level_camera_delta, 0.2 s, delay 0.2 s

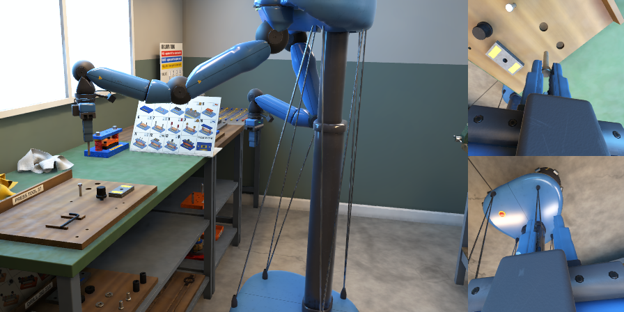R 104 466 2084, 0 100 0, 49 0 87, 21. L -493 327 1513, 0 100 0, -39 0 92, 12. Base. Camera 1376, 0 24 97, 100 -2 0

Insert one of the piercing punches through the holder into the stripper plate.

R500500500 L499500500500500500488 B547478372
